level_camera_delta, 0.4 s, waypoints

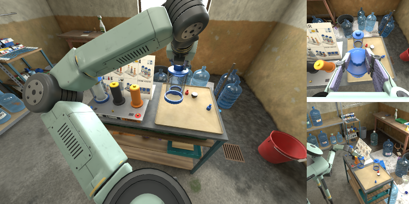R 108 207 440, 18 71 68, 97 0 -26, 40. Camera 556, 0 70 71, 100 0 0

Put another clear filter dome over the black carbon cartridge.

R351457540500476501491
